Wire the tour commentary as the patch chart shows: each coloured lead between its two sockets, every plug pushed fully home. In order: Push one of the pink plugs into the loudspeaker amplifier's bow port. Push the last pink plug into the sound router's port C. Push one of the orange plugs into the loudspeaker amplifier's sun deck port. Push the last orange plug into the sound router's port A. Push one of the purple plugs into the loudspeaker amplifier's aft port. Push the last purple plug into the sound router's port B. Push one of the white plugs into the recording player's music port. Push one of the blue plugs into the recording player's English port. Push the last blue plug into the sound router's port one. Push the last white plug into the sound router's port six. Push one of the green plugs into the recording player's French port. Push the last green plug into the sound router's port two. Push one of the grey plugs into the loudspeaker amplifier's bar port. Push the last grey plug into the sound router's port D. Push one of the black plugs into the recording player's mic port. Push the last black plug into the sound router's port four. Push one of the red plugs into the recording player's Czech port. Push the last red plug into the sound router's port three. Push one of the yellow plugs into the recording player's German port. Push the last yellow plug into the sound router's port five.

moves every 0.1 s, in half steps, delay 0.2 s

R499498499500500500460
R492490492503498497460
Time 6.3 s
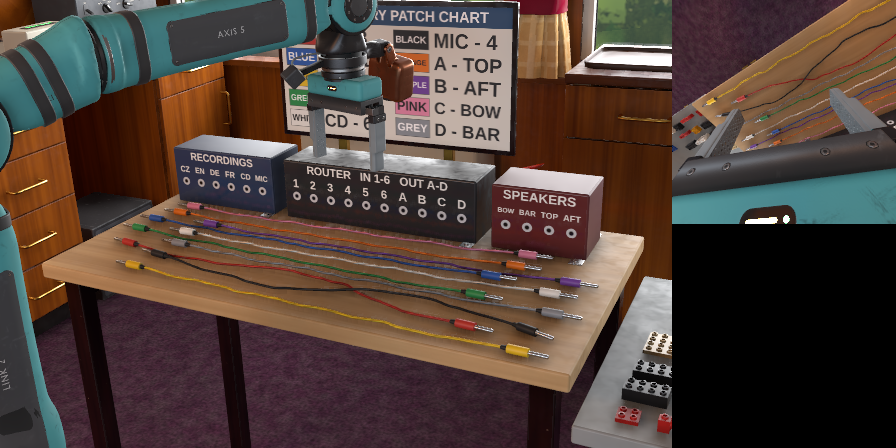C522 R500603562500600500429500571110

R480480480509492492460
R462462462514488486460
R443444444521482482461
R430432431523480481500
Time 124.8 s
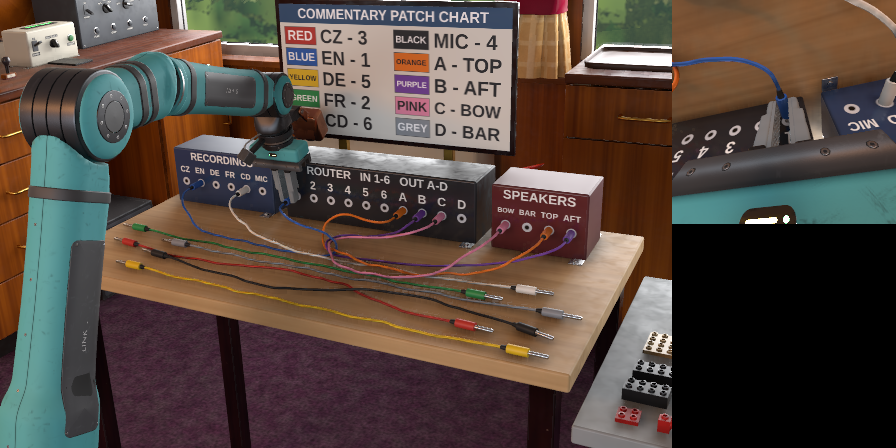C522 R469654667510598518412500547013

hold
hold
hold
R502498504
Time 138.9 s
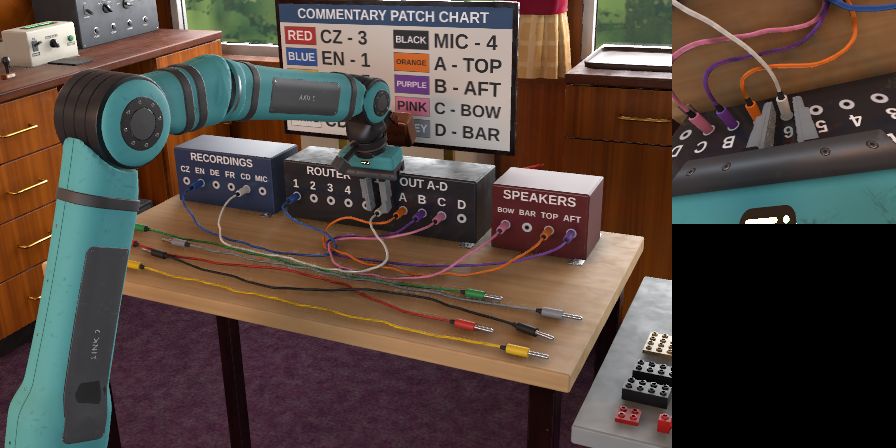C522 R512651642511597520411500546024

R368458488500458500500
R356478514501452502500
R350490527501450502500
R347494534501448502500
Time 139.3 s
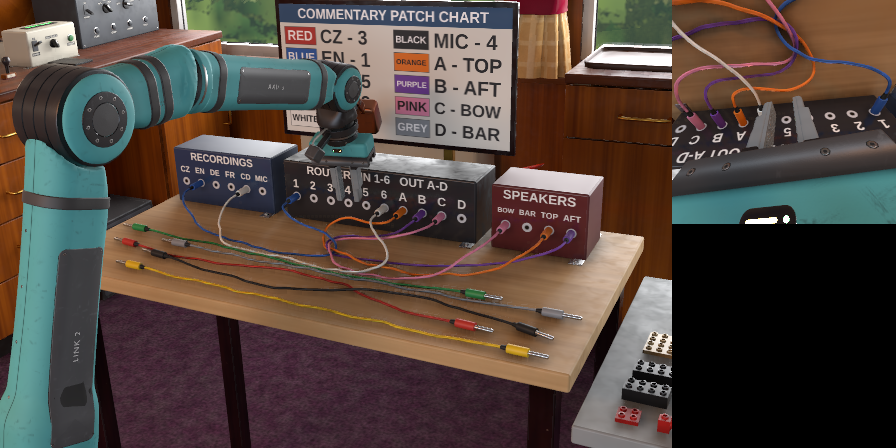C522 R497644639508597521405501531024

R346496536500448502500
R346498538500448502500
R347498539500448502500
R349498538500448502500
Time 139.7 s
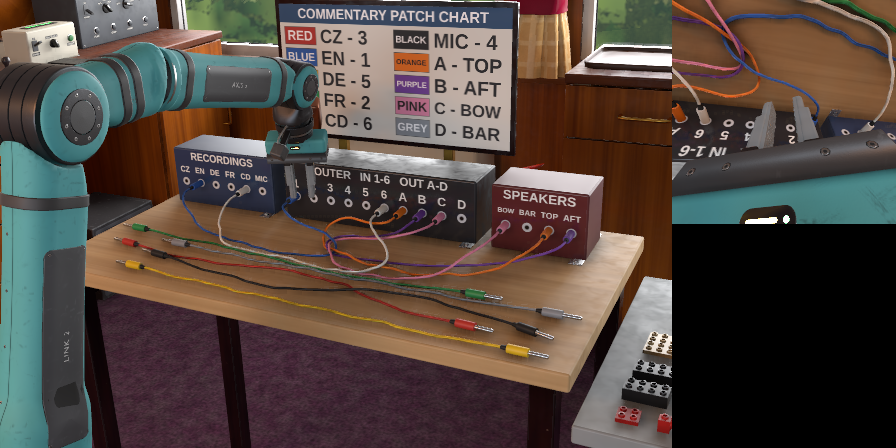C522 R472643645501597522400501502024

R348498536500448502500
R349498536500448502500
R347498536500448502500
R348498536501448502500
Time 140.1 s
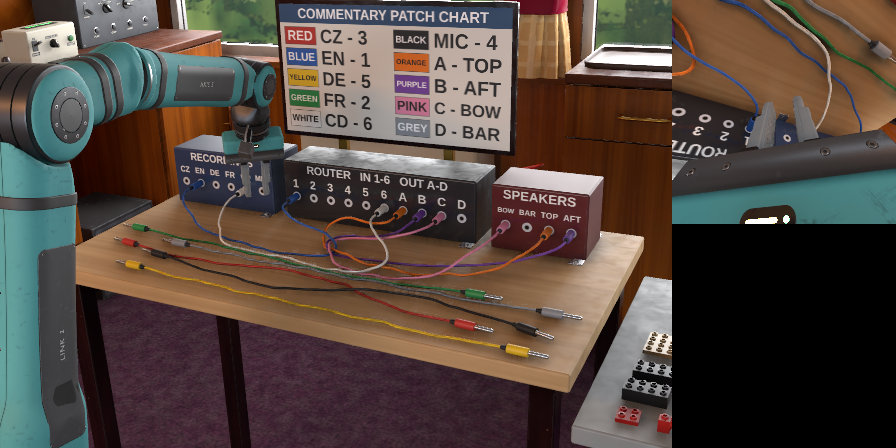C522 R449643650495598521403501475024

R348498537501450503500
R348498537502450501500
R348502536502448501500
R347508536500448500500
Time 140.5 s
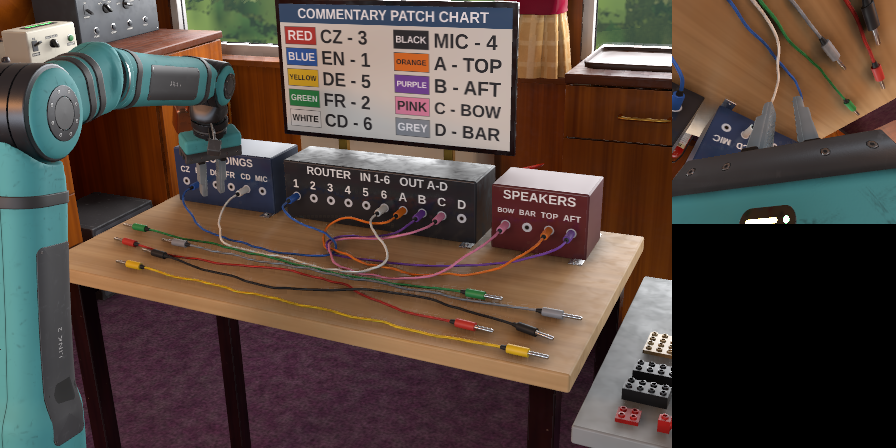C522 R426644656489598519413500450024

R351514535499448502500
R364518531499448502500
R384520525500450503500
R411518517500454503500
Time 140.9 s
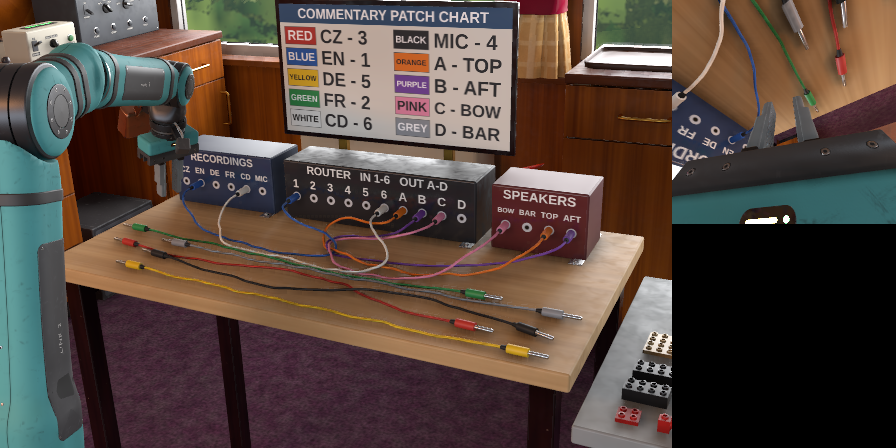C522 R404646662485598515430501429024

R437512512500462503500
R463508508501474502500
R481502503
hold
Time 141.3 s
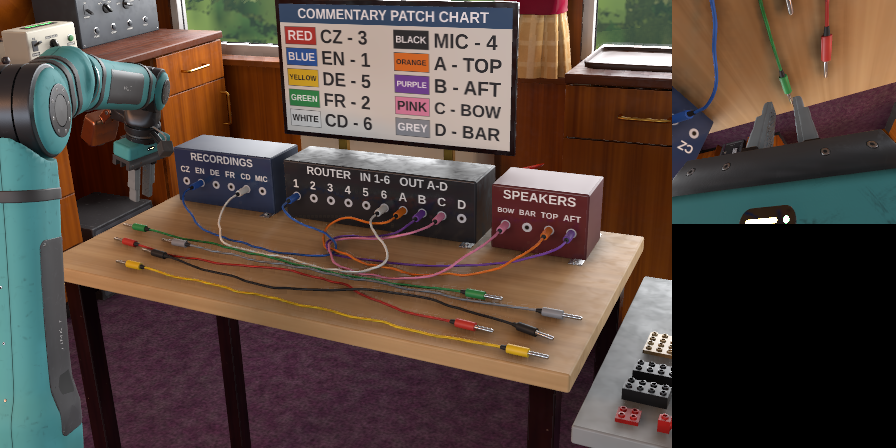C522 R393648664482598512446500416024

hold
hold
hold
R499522498500500500497
R499546498
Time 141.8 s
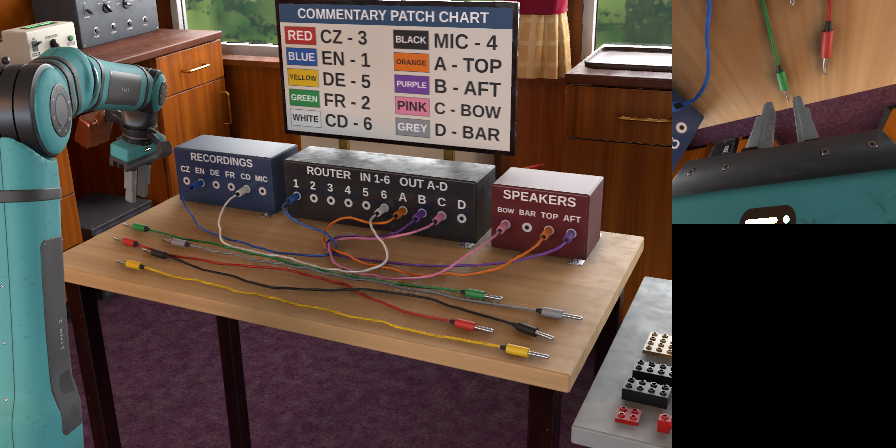C522 R391648665481597512449500414024

R499568498
R501574497
R500562496
R500548496500502500495
